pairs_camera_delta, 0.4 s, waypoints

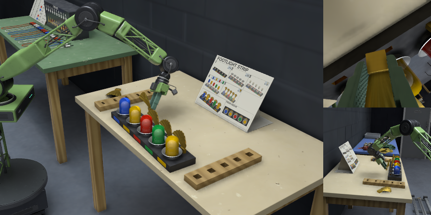R -52 9 1987, -37 92 -9, 41 8 -91, 29. Base. Camera 959, 0 -90 -44

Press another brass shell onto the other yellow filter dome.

position x=-22 y=+21 z=-38 rotation rx=+13.4 ry=-9.8 rz=+10.9 grip=-29 | base forward=+0 left=+0 turn_left=+0.0
